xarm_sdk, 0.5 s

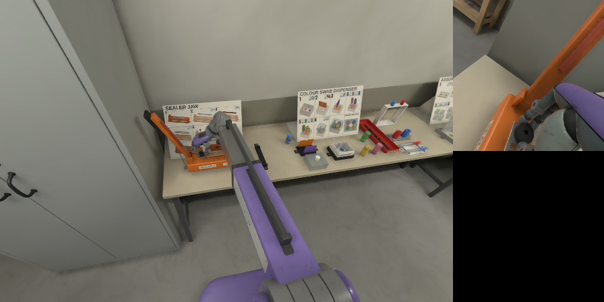R 740 166 105, 0 0 -100, 12 99 0, 20, tips 10 29 122, 25 63 123, 6 64 123, -8 30 73, -17 31 64. Base. Head -10 47. Camera 35 158 867, 67 -12 -73, -17 -98 0
arm.set_servo_cartesian([739.7, 165.9, 104.7, -179.9, 0.0, 173.0])
arm.set_gripper_position(179)
arm.move_thumb(10.0, 28.6, 121.5)
arm.move_index(24.7, 62.8, 122.9)
arm.move_middle(5.7, 63.6, 122.8)
arm.move_ring(-8.5, 30.1, 73.1)
arm.move_little(-16.8, 31.0, 64.0)
base.move(0.0, 0.0, 0.0)
head.move(-10.0, 47.1)

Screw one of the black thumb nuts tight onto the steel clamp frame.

arm.set_servo_cartesian([740.3, 165.6, 104.5, -179.9, 0.1, 159.6])
arm.set_gripper_position(36)
arm.move_thumb(22.8, 59.1, 108.4)
arm.move_index(20.8, 46.6, 117.9)
arm.move_middle(5.3, 48.4, 116.0)
arm.move_ring(-8.3, 28.1, 65.9)
arm.move_little(-15.8, 31.0, 58.8)
base.move(-0.1, -0.2, 0.0)
